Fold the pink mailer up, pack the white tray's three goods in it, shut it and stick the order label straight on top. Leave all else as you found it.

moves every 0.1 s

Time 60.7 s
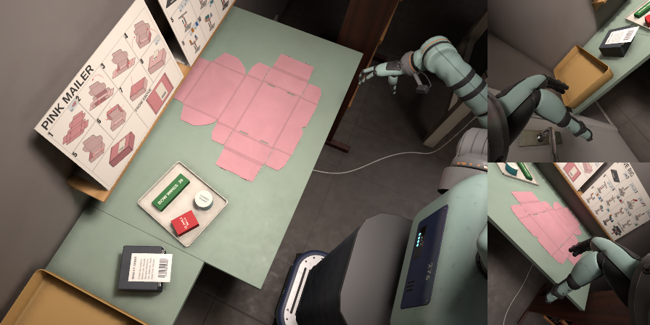C567 R604740415500600500407500537081t513490603i518589604m503590605e677718363 L466729203500600500593500462081t513510603i518411604m503411605e547705157

R500499500 L500499500
R490499493500499500500
R475499481500498500500
R466499474500498500500
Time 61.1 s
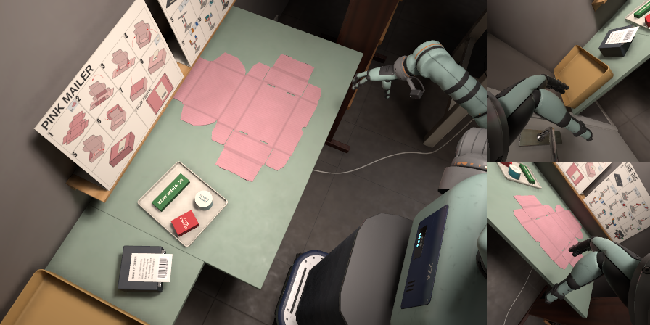C567 R597740410500600500407500536081t513490603i518589604m503590605e676718364 L466729203500600500593500462081t513510603i518411604m503411605e547705157

R464498472500497500500e486507510
R464498472500497500500e483508512
R464499472500497501500e481507514
R465499472499497501500e479506515
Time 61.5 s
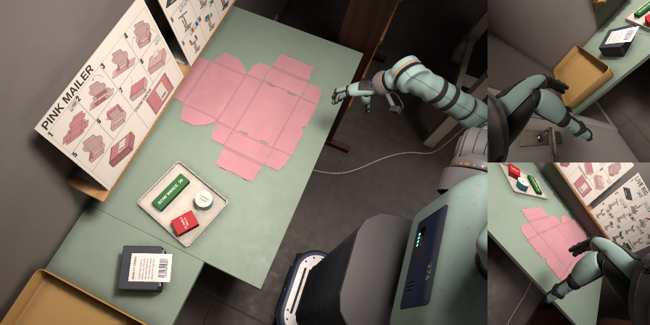C567 R581740397500600500405500532081t513490603i518589604m503590605e669721370 L466729203500600500593500462081t513510603i518411604m503411605e547705157

R465498472499497501500e475506516
R465498473500497500500e472507516
R465499473500497500500e468507516
R464498472499497501500e466507515
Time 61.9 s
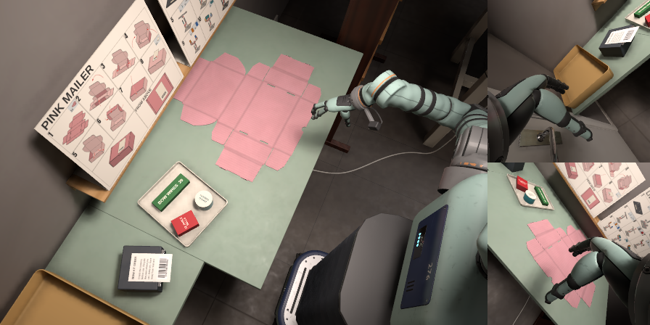C567 R565740385501600501404501528081t513490603i518589604m503590605e656724377 L466729203500600500593500462081t513510603i518411604m503411605e547705157

R464498472499497501500e463508513
R465499472499497501500e460509510
R465499472499497501500e458509507
R465498472500496500500e456509503
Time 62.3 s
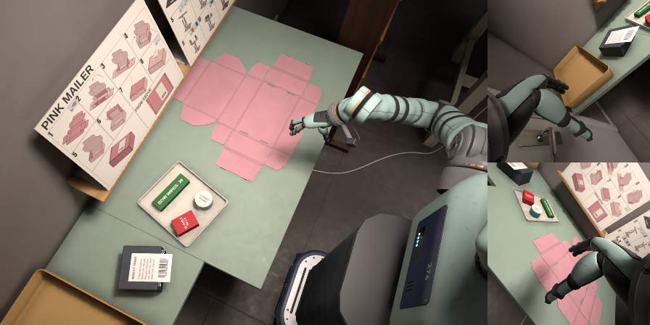C567 R549740373500600500403500524081t513490603i518589604m503590605e639728382 L465729203500600500593500462081t513510603i518411604m503411605e547705157

R465498472500496500500e455508499
R475498480e468506497
R490498491e486504498
Re499501500
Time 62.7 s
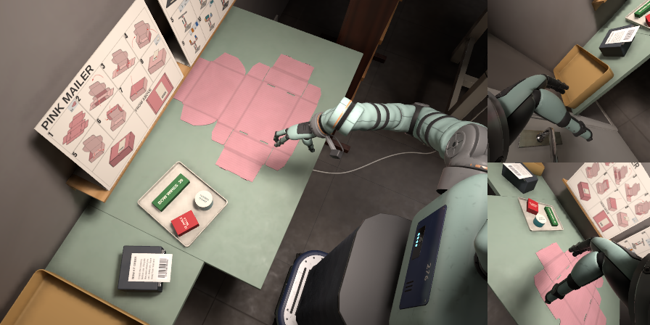C567 R540740366501600500402501521081t513490603i518589604m503590605e624730382 L465729203500600500593500462081t513510603i518411604m503411605e547705157

hold
hold
B500497500
B500490499
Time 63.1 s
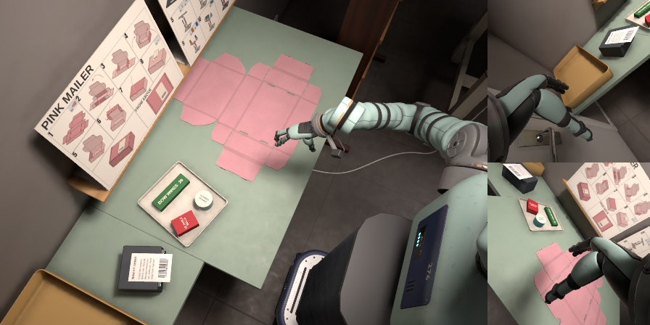C567 R540739366500600500402500521081t513490603i518589604m503590605e625730382 L466729203500600500593500462081t513510603i518411604m503411605e547705158

B500481498
B500472497
B500463496
B500454495
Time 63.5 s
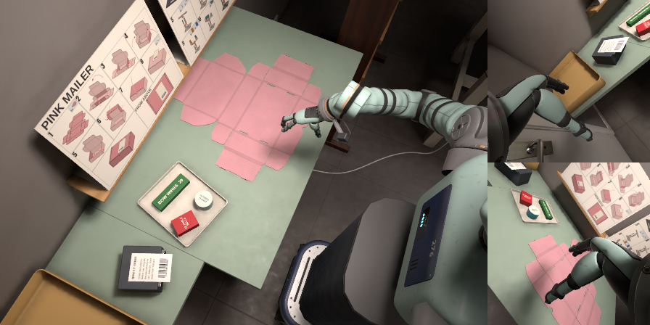C567 R546739380500600500402500522081t513490603i518589604m503590605e631730393 L470729218500600500592500461081t513510603i518411604m503411605e550705169

B500447495
B499442494
B499438494
B500435494
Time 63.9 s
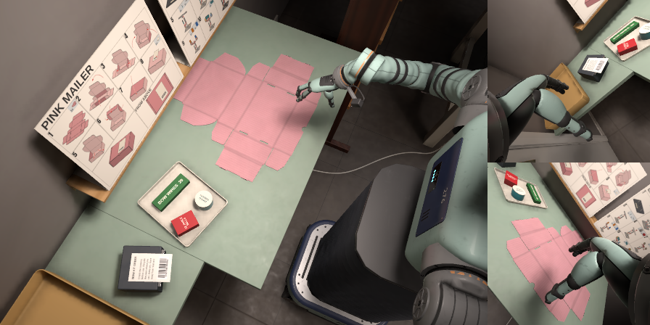C567 R559740406500600500403500524081t513490603i518589604m503590605e643730416 L480729245500600500592500460081t513510603i518411604m503411605e559705193

B500433493
B499433493
B499434493
B500436493
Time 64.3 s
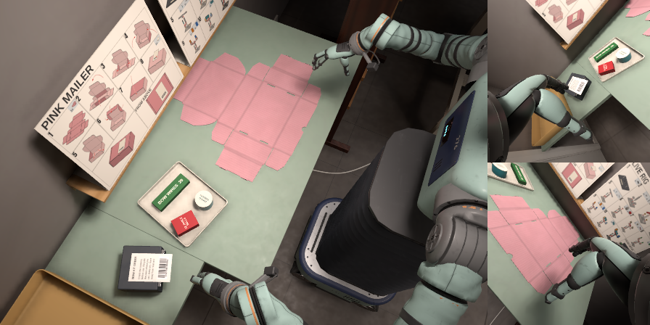C567 R573740434500600500403500526081t513490603i518589604m503590605e657730442 L490729275500600500591500458081t513510603i518411604m503411605e568705222

B500440494
B500446495
B500452495
B500459496
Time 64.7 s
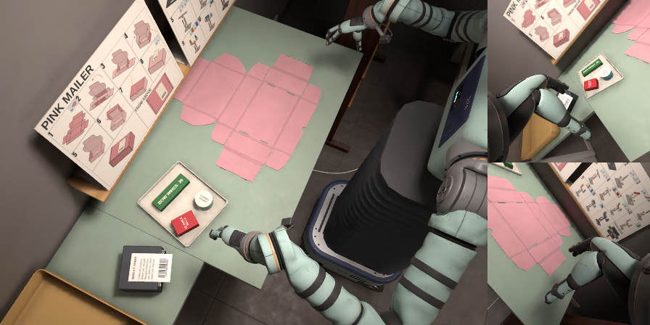C567 R585740457500600500404500527081t513490603i518589604m503590605e669730464 L500729299500600500590500456081t513510603i518411604m503411605e577705245

B500468497
B500477498
B500486498
hold
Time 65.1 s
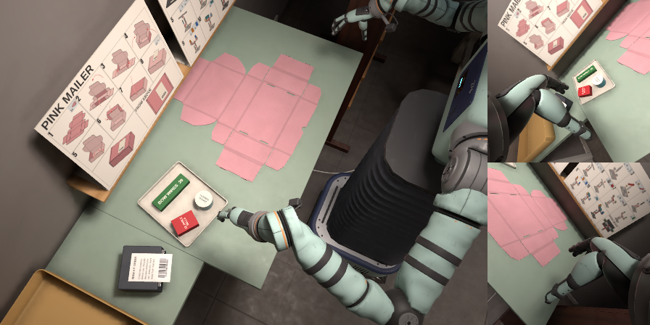C567 R589740465500600500404500528081t513490603i518589604m503590605e674730474 L503728308500600500590500456081t513510603i518411604m503411605e581705255

hold
B500500500
R501502499e503495508 L501502499e500493495
R502510502e505491519 L502508502e500485489
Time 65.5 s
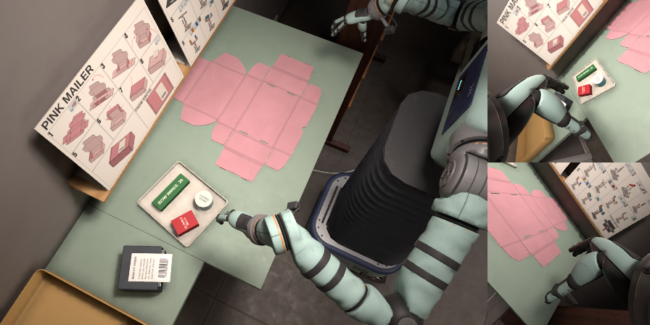C567 R589741464501600501404500528081t513490603i518589604m503590605e675729475 L502730306500600500590500456081t513510603i518411604m503411605e581704255

R502518503e505493524 L502516503e499486487
R502523502e504497523 L501522501e498491490
R501525500e503499520 L500524500500500500500e498494492
R500523499e502500517 L501523499e498495495
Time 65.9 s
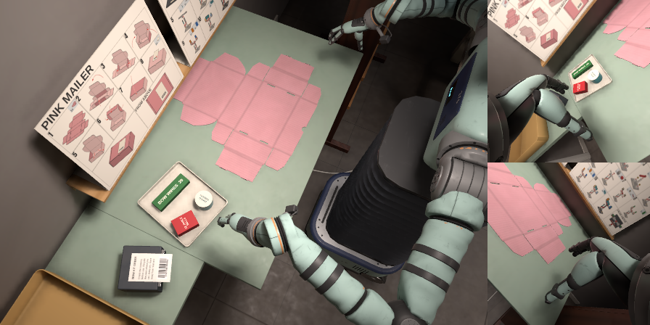C567 R589752465501600500404500528081t513490603i518589604m503590605e677727485 L503741307500600499590499456081t513510603i518411604m503411605e580700250

R501518499e500499515 L501519499e498496496
R501513500e498497516 L502513500e498494497
R502507501e497492516 L502506500e498489498
R502500501e498490510 Le499489499
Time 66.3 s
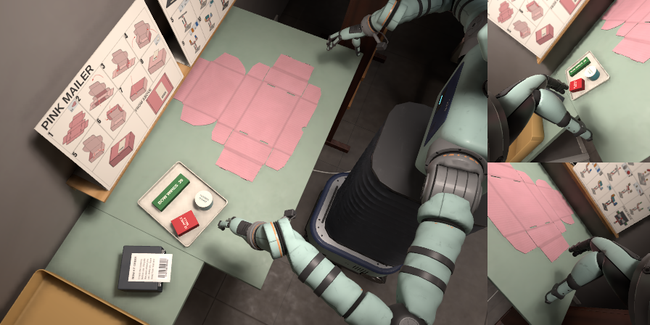C567 R589758465501600500404500528081t513490603i518589604m503590605e677726492 L503747307500600500590500456081t513510603i518411604m503411605e579697249

Re500493503 L501497500
hold
hold
hold
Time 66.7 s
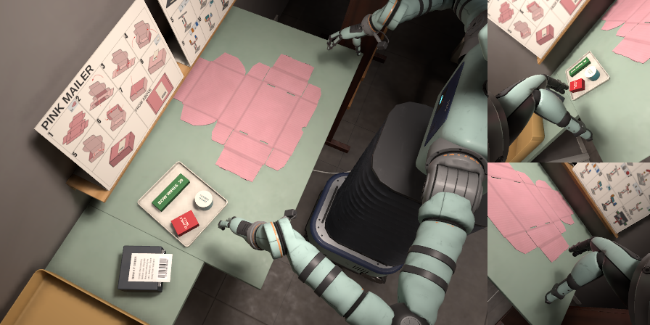C567 R589757464500600500404500528081t513490603i518589604m503590605e677724493 L503747307500600500590500456081t513510603i518411604m503411605e579695249

Re500510496
Re500525487
Re499535480
Re498537476
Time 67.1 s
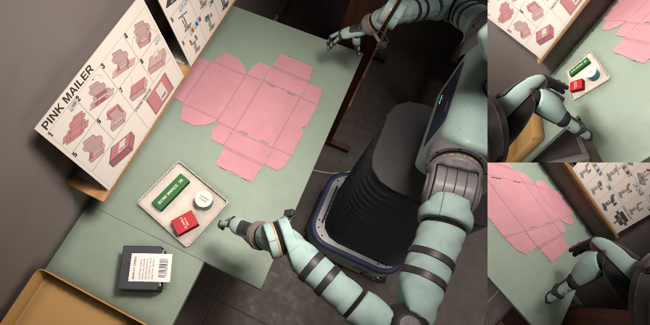C567 R589757465500600500404501528081t513490603i518589604m503590605e677733488 L503747307500600500590500456081t513510603i518411604m503411605e579695249

Re496537473
Re495528477
hold
hold
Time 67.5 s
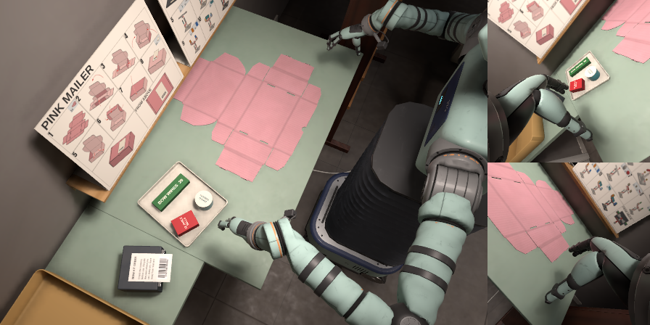C567 R589757464500600500404500528081t513490603i518589604m503590605e675744479 L503747307500600500590500456081t513510603i518411604m503411605e579695249

R498500501 L501499504
R481502504501500503500t500501500 L497503520501501502500t500497501i500502501m500501500
R463504508501500505500t500507502i500495501m500497500 L492507537502503503500t500490503i500506502m500504501
R454505510502501506500t500502501i500498501m500498500 L489509546503503504500t500496501i500504501m500505500
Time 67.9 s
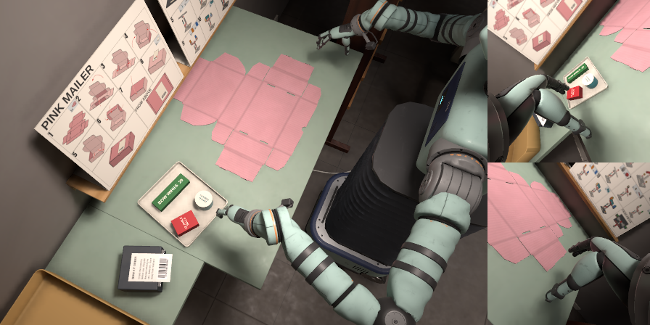C567 R578759467496600501404496528081t513493604i518586605m503588605e669746478 L500749318498600502589503454079t513505605i518414605m503413606e574699252

R452505511502501506500t500505501i500494501m500493500e465509491 L489509548503503504500t500495500i500505500
R453504510502500506500t500505500i500494500m500490500 L490508548502504504500i500502499m500504499
R454504509502500507500t500508500i500492500m500488500 L491508548503504504500t500497500i500499499m500505500
R455504510502501507500t500510500i500491500m500495500 L491508547503503505500t500497500m500505500
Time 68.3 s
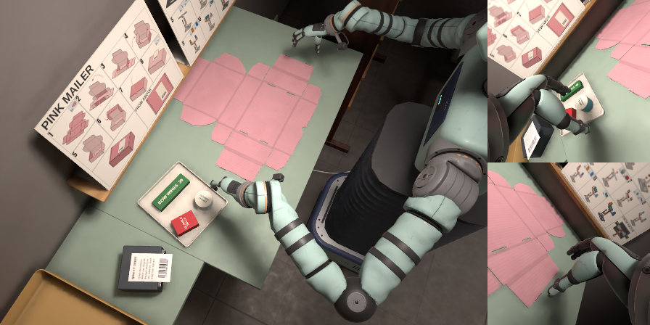C567 R556762472488599504405488529066t513500606i518578605m503577605e653748475 L495754339493600505586509450070t513502605i518421607m503418605e563714263

R455505510502501507500i500495500m500495500 L491508547503503505500t500495500i500500498m500505500
R454505510502500507500t500505499i500496500m500495500 L491509547503503504500i500504498m500505500
R454507510502500507500t500508499i500494500m500492500 L490509548503503504500t500496500i500493498m500505500
R459511509502501507500t500503500i500496500m500495500 L490509548503503504500t500496500m500505500
